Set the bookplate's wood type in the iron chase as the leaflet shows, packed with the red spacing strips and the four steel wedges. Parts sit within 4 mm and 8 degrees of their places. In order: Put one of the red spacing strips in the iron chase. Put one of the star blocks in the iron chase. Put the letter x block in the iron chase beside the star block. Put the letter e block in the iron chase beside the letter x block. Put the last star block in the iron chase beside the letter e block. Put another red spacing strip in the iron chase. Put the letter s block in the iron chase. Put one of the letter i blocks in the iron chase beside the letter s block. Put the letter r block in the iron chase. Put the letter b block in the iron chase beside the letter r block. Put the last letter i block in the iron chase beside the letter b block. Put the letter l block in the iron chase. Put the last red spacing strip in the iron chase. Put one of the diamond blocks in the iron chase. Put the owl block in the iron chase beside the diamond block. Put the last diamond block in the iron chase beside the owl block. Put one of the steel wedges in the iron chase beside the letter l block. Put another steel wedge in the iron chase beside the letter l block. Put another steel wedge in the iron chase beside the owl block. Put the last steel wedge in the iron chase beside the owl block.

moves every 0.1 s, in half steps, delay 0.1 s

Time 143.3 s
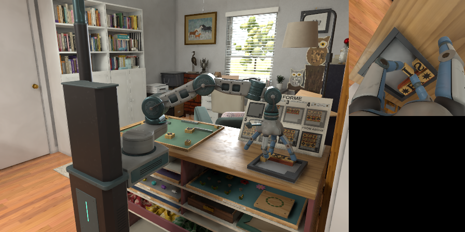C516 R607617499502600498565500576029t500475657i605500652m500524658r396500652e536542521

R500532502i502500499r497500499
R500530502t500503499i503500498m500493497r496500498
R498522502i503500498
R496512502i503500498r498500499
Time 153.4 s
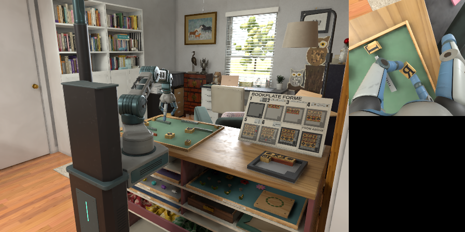C516 R492614674505598521597500476030t500476658i611500648m500525658r389500649e467537595

R573504410
R556512427
R537518452
R517514477
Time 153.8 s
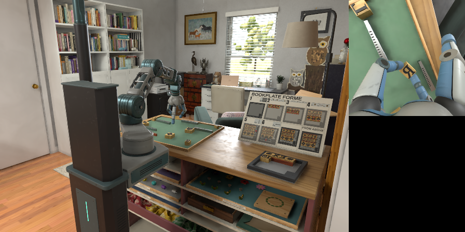C516 R506615657505598521597500476030t500476658i611500648m500525658r389500649e471527584

hold
hold
hold
R500514500e498512504
R500528500
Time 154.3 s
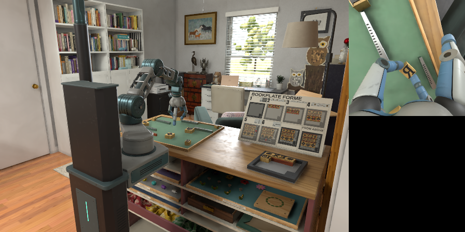C516 R507617656505598520597500476030t500476658i611500648m500525658r389500649e472527583

R500530500
R500522500
R500514498
R500510500
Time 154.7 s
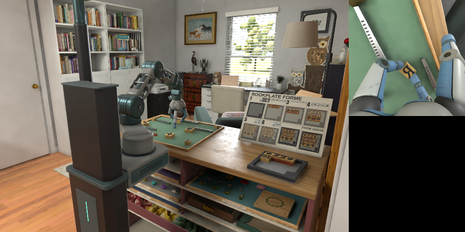C516 R508622656505598520597500476030t500476658i611500648m500525658r389500649e472530584

hold
hold
hold
hold
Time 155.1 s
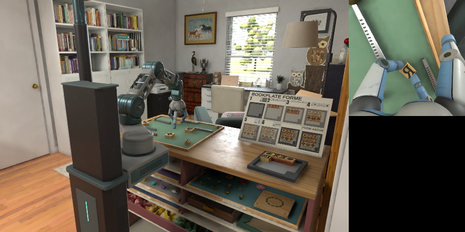C516 R507623656505598519597500476030t500476658i611500648m500525658r389500648e473530585

Rt500502499m500498499
Rt500501500m500501500r499500500
Rt500498500m500502500r499500500
Rt500495500m500504500r501500500
Rt500493500i504500497m500505500r498500499
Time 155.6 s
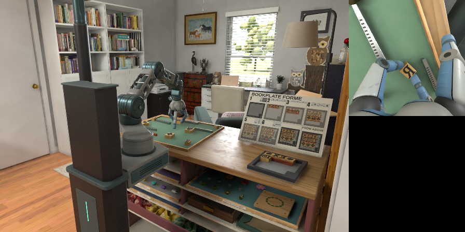C516 R508623656505598519597500476034t500474658i611500648m500527658r388500648e473530585

Rt500496500i508500494m500503500r498500498
Ri510500492r493500495
Ri508500493r493500495
Ri506500495r493500494
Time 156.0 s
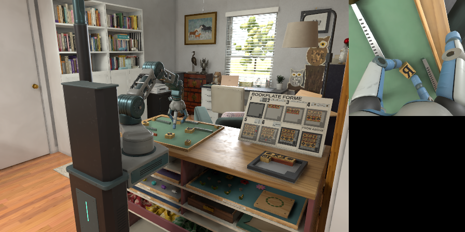C516 R508623656505598519597500476042t500469658i619500642m500530658r383500644e473530585

Rr494500494
Rr493500494
Ri501500499r496500496
Rr499500499
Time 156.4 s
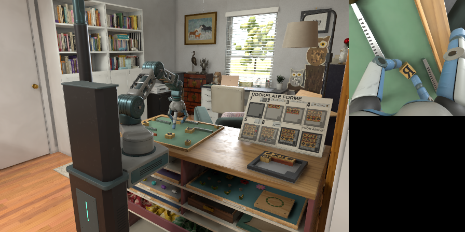C516 R507623656505598520597500476042t500469658i624500638m500530658r375500637e473530585

R502500504488502503500t500499500m500502500r501500501
R505500510465504510500
R507502510463504510500t500506500m500494500
R504502504480502505500t500506500m500494500
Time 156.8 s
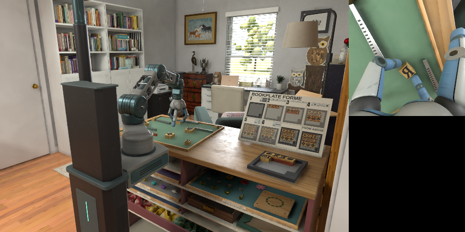C516 R508623657501600505597500474044t500469658i624500638m500532658r375500637e476534589

R498498498494502502500t500506500m500494500
R498498498t500506500m500494500
Rt500506500m500494500
Rt500503499i499500501m500495498r501500501
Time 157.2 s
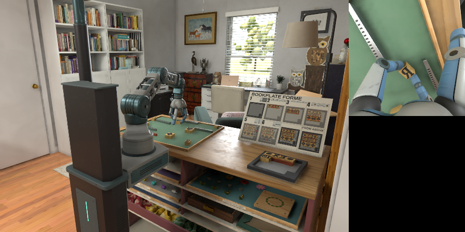C516 R508623656500600500596500473031t500476658i624500638m500526659r376500638e478539594

Rt500504497i495500504m500491495r504500504
Ri493500506r507500506
Rt500508497i493500505m500489496r507500506
Ri493500505r507500505
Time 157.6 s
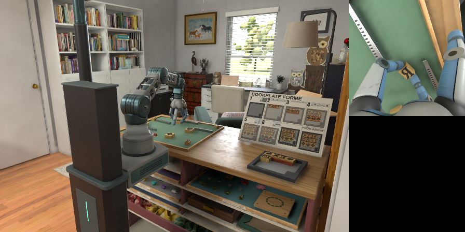C516 R508623656500600500596500473030t500476658i619500642m500524657r380500642e478539594

Ri493500505r507500505
Ri496500503r507500505
Rt500506498i496500503r507500505
R500486500i496500503r507500504
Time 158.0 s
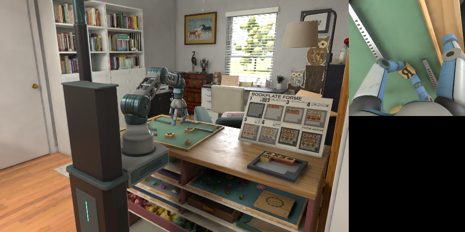C516 R508623656500600500596500473029t500477658i612500647m500525658r388500648e478539594

R500466500
R504444494i495500503r503500502
R509428484500504500500i495500503r502500501
R520434467500512500500
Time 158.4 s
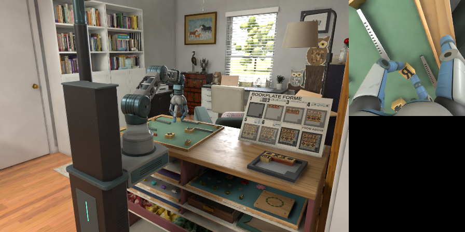C516 R509615656500600500596500473029t500477658i607500650m500525658r394500652e478536592

R535458444500520500500
R550482421498528500500
R561494401498536502500e509466446
R570498388500540502500e511470441
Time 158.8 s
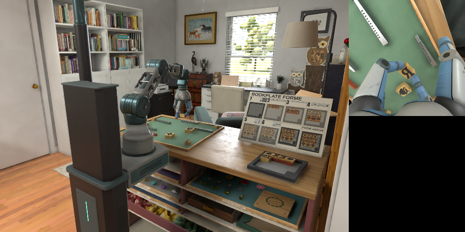C516 R517607643500600500590500457029t500477658i605500652m500525658r396500652e479527584

R574498382500542500500
R575500380498544500500
R575500378498544500500
R577500378498542500500
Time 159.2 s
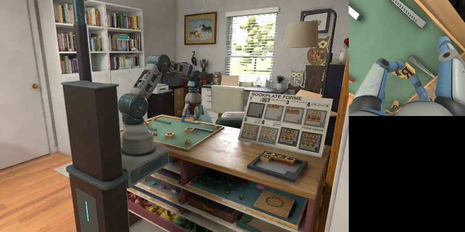C516 R533607618500600501572501431029t500477658i605500652m500525658r396500652e482521571

R577500378498542500500
R577500380498544500500
R577500380498544500500
R575500380500544500500
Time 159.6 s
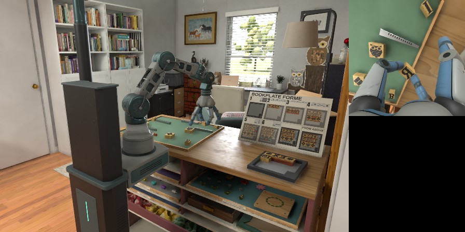C516 R549607592500600500547500412029t500477658i605500652m500525658r396500652e488517561

R575500380500544500500e542504458
R575498378498542500500e546510460
R575500378498542500500
R577500380500544500500
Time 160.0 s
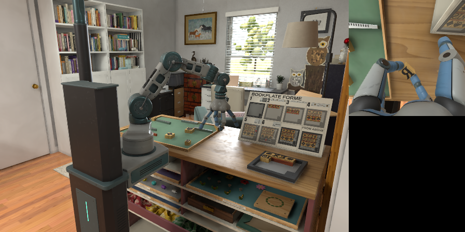C516 R565607566500600500517500401029t500477658i605500652m500525658r396500652e497518552

R577500380500544500500
R575500380500542500500
R577500380498542500500
R577502378498544498500
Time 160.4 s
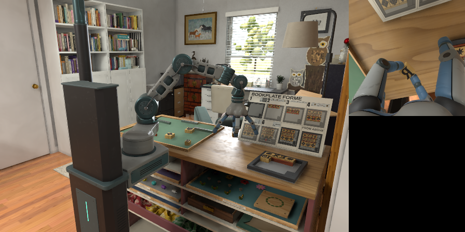C516 R582607541500600500485500401029t500477658i605500652m500525658r396500652e511520542

R577504380500544498500e567534444
R575510380500542498500
R572520382500542500500
R566530393500538500500
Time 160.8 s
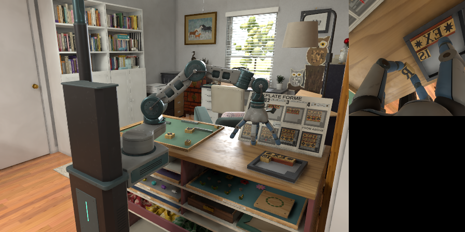C516 R598608515500600500454500411029t500477658i605500652m500525658r396500652e527527530

R555534413500532498500
R539530438498522498500
R526524459498514498500
R515516479500508498500
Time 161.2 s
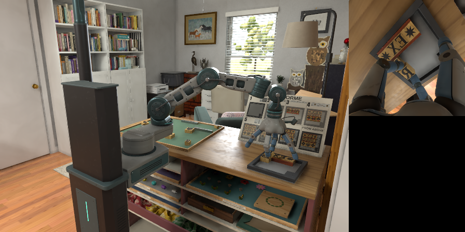C516 R608615498499600500437500423029t500477658i605500652m500525658r396500652e540535518

R504506492
hold
hold
hold
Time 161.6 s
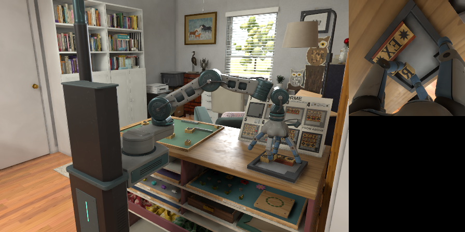C516 R610616496500600500435500424029t500477658i605500652m500525658r396500652e542536516

R502514500
R504530502500498500500t500506498i501500499m500490496r498500499
R504534502i502500499r497500499
R500526502i503500498r497500498
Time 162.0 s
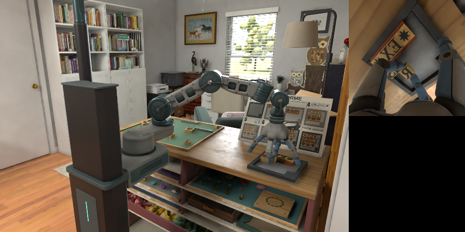C516 R610620496500600500435500424029t500477658i605500652m500525658r395500652e543538516

R496516502t500505498i503500498r497500498
R494508504i503500498m500491497
R496504504i503500499r498500499
R500502502i502500499r498500499
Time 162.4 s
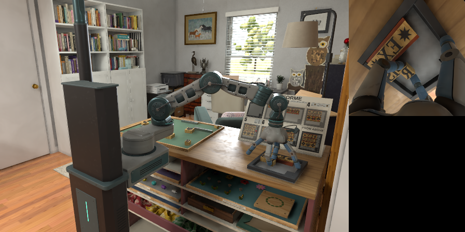C516 R609624497500600500435500424030t500476658i608500650m500525659r392500650e543539516

hold
Ri501500499r499500499
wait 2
Rt500503499m500495498
Rt500500499i499500501m500500499
Rt500498500m500502500
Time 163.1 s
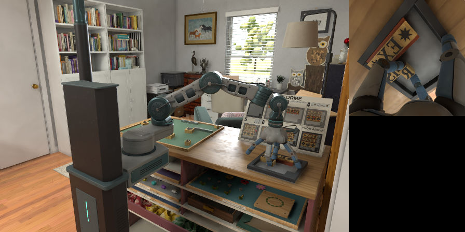C516 R610624497500600500435500424031t500476658i611500648m500526659r390500648e543539516

Rt500496500m500504500
Rt500493500i504500497m500506500r496500498
Ri509500494m500504499r492500495
Rt500498499i511500492m500501499r490500493
Ri509500493r492500493
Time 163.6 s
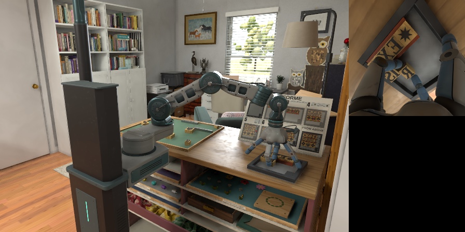C516 R610624497500600500435500424042t500470658i614500647m500531658r386500646e543539516

R500498496508500492500i505500495r494500495
R498494492525502477500i503500497
R498488492534502470500i502500498r498500498
R502488502534502472500
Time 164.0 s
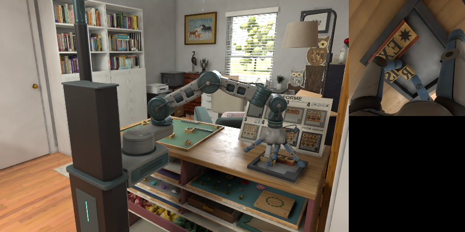C516 R610624497507599508436510424042t500470657i622500640m500531658r378500640e540537513

R507492512525500479500i501500499r499500499
R509496513517500489500e493506480
R511498513508500494500
R513500515
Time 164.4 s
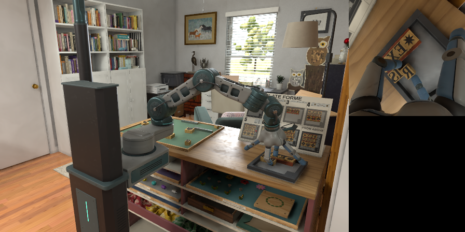C516 R612621499522595525438533428042t500470657i624500638m500531658r377500639e536536506

R511500515
R508500508
hold
R502500500
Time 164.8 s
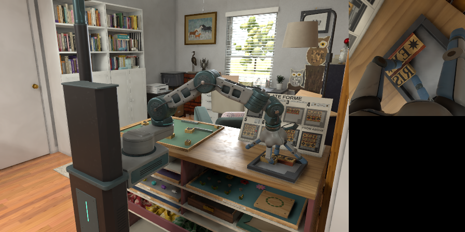C516 R614621501522594526439534429042t500470657i624500638m500531658r376500639e537536506

hold
Rm500499499
hold
R498498500
R494496496
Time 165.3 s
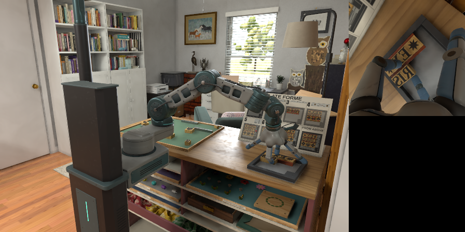C516 R614621501522594526439534429042t500470657i624500638m500531657r376500639e537537506

R494486494m500499500
R496472496
R496454502498496502500
R490440507496488504500
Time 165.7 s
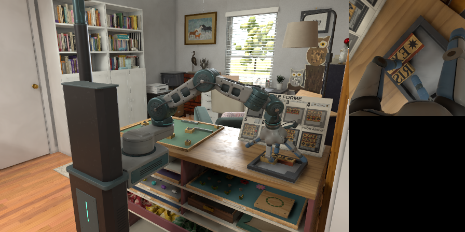C516 R613618500522594526439534429041t500470657i624500638m500530657r376500639e536535506

R479444515492476508500t500498500m500502500
R465466524485460511500
R450484535479442511500
R433494547475426511500e462512566
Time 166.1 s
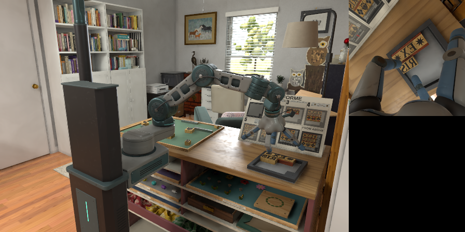C516 R609608503514596523451527417043t500469657i624500638m500531657r376500639e535530509

R423498554474418507500
R417500558474412505500
R415500556476410501500
R415500556482410497500
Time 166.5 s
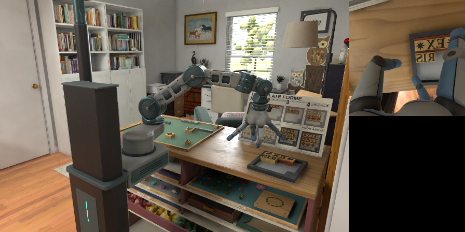C516 R593607513501600509505509400045t500468657i624500638m500532657r376500639e524532523

R415500554488410497500
R415500552494410500500
R415502552496410502500
R415502554498410502500
